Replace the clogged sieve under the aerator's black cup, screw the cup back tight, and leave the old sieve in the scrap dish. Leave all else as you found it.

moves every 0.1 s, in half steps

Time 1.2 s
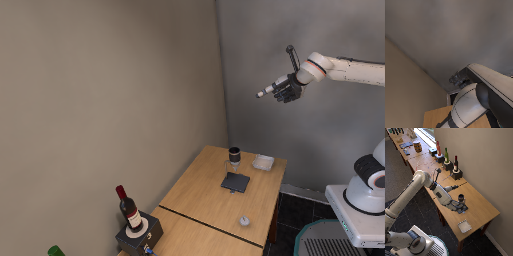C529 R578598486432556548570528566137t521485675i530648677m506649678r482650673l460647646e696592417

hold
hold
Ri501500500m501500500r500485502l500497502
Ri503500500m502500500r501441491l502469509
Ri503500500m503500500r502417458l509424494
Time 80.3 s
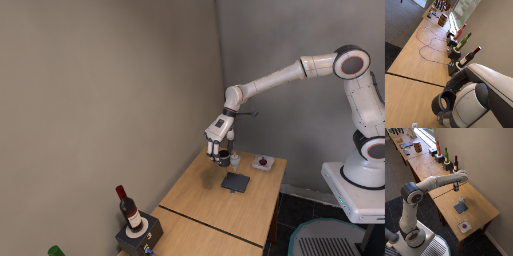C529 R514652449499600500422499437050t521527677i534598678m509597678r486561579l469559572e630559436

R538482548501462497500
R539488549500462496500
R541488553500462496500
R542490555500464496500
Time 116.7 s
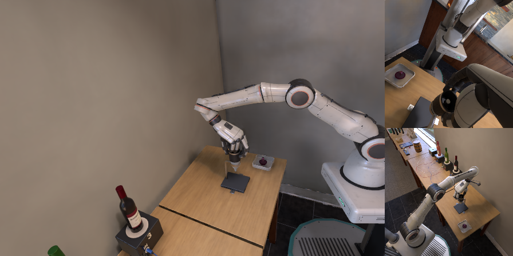C529 R531666470500600501584500446052t510528676i537600678m510603678r485561579l469559572e596587447

Rt500499500i500502500m500502500
Rt500497500i500503500m500504500
Rt505492500i499510500m500509500r500498506l501498505
Rt508488501i498515500m500513500r500498505l500498505
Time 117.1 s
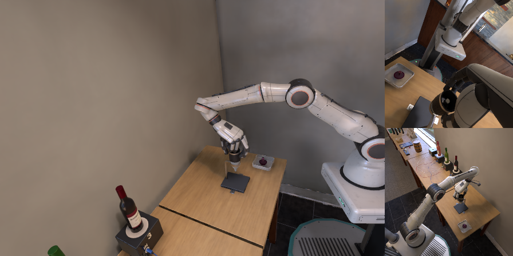C529 R531666470500600500583500445061t511525676i536605678m509608678r485560581l469559573e596587448

R503498501t508486501i498516500m500516500r501497509l500497508
Rt506490501i498511500r501500505l500499505
Rt503495500m500504500r500500505l501501504
Rr500500503l501500502
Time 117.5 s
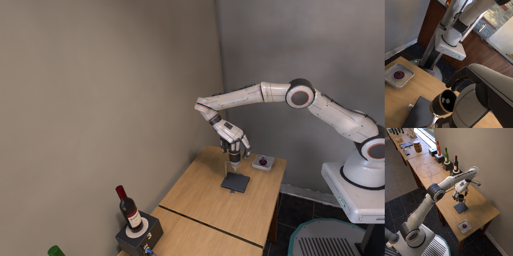C529 R531666470500600500583500445090t520511677i534622678m509623678r486558589l469557581e596587448

Rt501499500r499500503l501500502
Rr500500503
Rr500499502l501499502
hold
Rr500499501
hold
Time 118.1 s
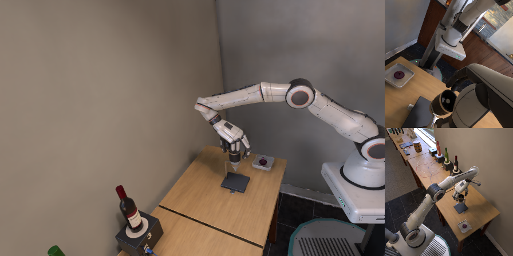C529 R531666470500600500583500445091t521510677i534622678m509622678r486557594l470555584e596587448

R502496499500482500500
R502496499500454500500
R502496499500430500500
R503496498502414499500
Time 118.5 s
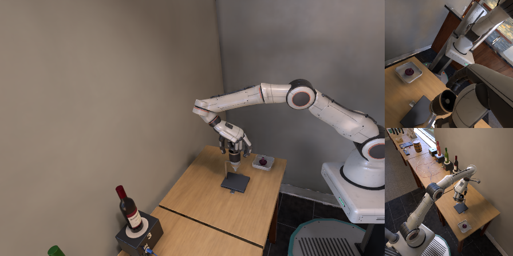C529 R531665470499600499596501472091t521510677i534622678m509622678r486557594l470555584e596586444

R503494498502406499500
R503494498502404499500
R502494499503414498500
R502494499503428498500
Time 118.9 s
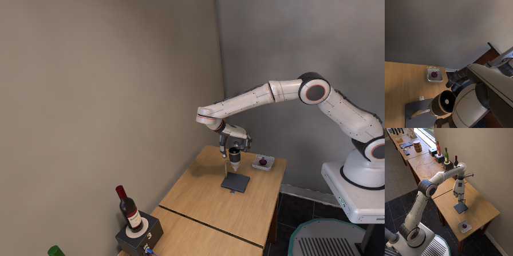C529 R531665470500600499592500540091t521510677i534622678m509622678r486557594l470555584e602576434

R502484499502454499500
R502466499501482502500
R503452498505492504500
R507446496512490509500
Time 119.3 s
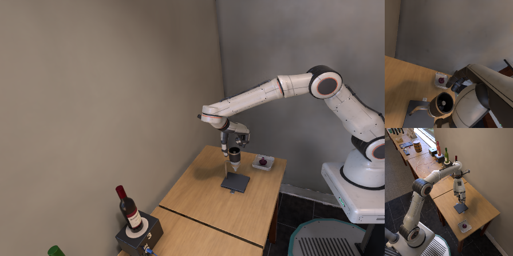C529 R531658470499600501581501559091t521510677i534622678m509622678r486557594l470555584e608571431

R517450493518488513500
R522458490520484516500
R526470490521482518500
R530476488522482520500
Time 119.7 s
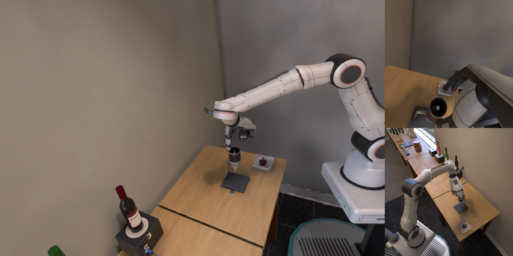C529 R534649469486598514573500569091t521510677i534622678m509622678r486557594l470555584e622561426

R534480488522482522500
R537480489519482522500
R537482489519482522500
R537484489519482522500
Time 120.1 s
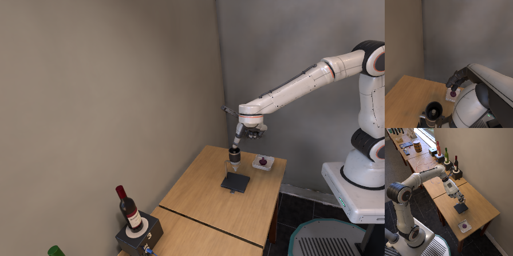C529 R540645467467591526562500579091t521510677i534622678m509622678r486557594l470555584e642554423

R537484489516482521500
R537484489513484520500
R532486491510486517500
R524488494507490512500
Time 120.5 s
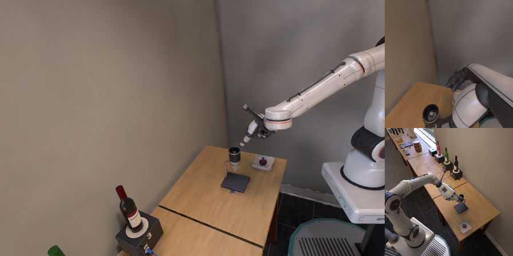C529 R546641464449581530551500586091t521510677i534622678m509622678r486557594l470555584e660552423

R514494497504496507500
hold
hold
R501498502
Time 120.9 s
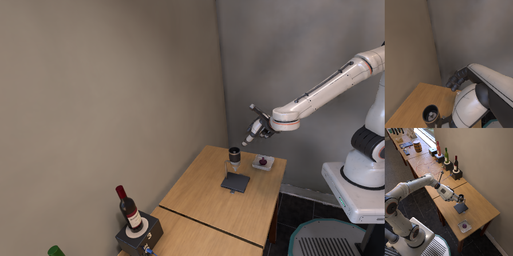C529 R548641464446579530549500587091t521510677i534622678m509622678r486557594l470555584e664551423

hold
hold
hold
hold
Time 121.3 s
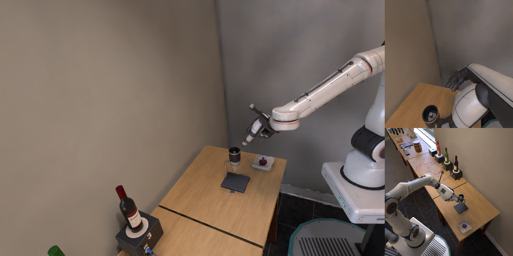C529 R548640464447579530550500587091t521510677i534622678m509622678r486557594l470555584e664551423

hold
hold
hold
hold
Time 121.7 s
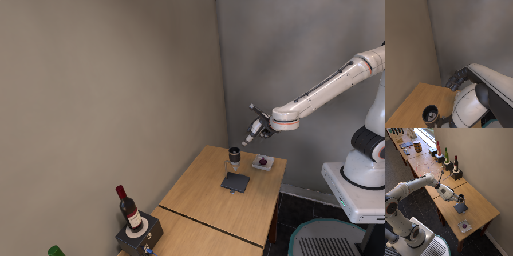C529 R548640464447579531550500587091t521510677i534622678m509622678r486557594l470555584e664551423

done
